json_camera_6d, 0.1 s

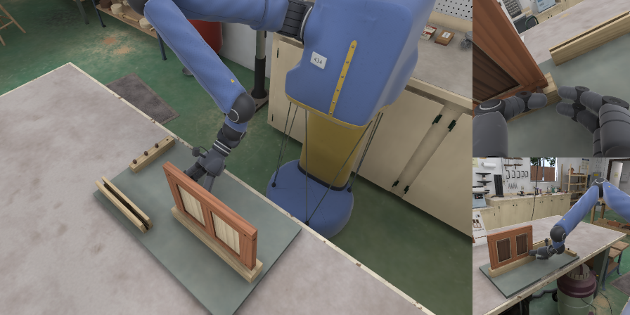R -153 130 974, -56 83 4, -46 -35 81, 15, tips 0 -18 156, 15 20 160, -15 19 160. Base. Camera 890, -3 -64 -77
{"arm": {"position": [-0.153, 0.130, 0.974], "rotation": [-0.689, -0.434, -0.580, -0.464, -0.350, 0.814], "gripper": 0.015, "thumb": [0.000, -0.018, 0.156], "index": [0.015, 0.020, 0.160], "middle": [-0.015, 0.019, 0.160]}, "base": [0.000, 0.000, 0.000]}

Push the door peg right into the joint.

{"arm": {"position": [-0.154, 0.131, 0.975], "rotation": [-0.691, -0.435, -0.577, -0.457, -0.356, 0.815], "gripper": 0.021, "thumb": [0.000, -0.025, 0.162], "index": [0.015, 0.020, 0.160], "middle": [-0.015, 0.019, 0.160]}, "base": [0.000, 0.000, 0.000]}
